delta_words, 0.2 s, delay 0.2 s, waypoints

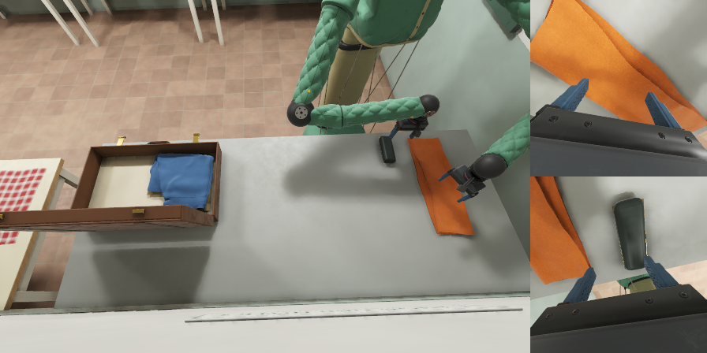R 633 991 688, 0 100 0, -100 0 1, 86. L 788 1007 417, 0 100 0, -45 0 89, 101. Base. Camera 1894, -2 90 43, 100 2 0

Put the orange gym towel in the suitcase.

R left 20 down 4 near 12 tipaway 0 open 6 L right 13 down 14 away 41 cw 15 open 9 B500500500
